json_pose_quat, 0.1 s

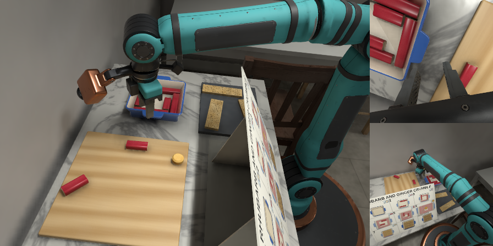R 622 114 94, 2 -11 -99, -61 79 -10, 38. Base. Camera 466 681 606, 5 -72 -69, -99 -15 7
{"arm": {"position": [0.622, 0.114, 0.094], "rotation": [0.009, 0.322, -0.945, 0.055], "gripper": 0.038}, "base": [0.000, 0.000, 0.000]}

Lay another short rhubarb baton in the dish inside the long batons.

{"arm": {"position": [0.618, 0.145, 0.093], "rotation": [0.029, 0.222, -0.974, 0.040]}}
